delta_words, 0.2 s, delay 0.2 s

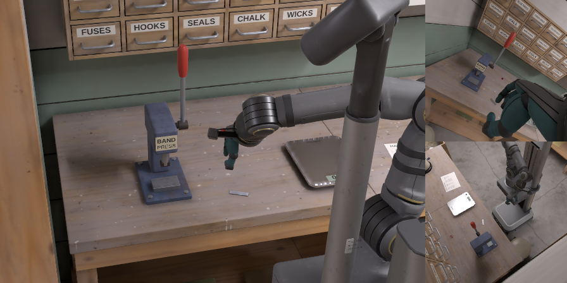R 47 850 1224, -21 98 1, -4 -2 100, 14, tips 14 20 91, 14 57 92, 5 36 62. Camera 1115, 1 55 84, 100 -2 0

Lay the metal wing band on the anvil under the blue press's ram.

R right 19 down 72 away 77 cw 5 tipleft 5 close 1t500502499i500501499
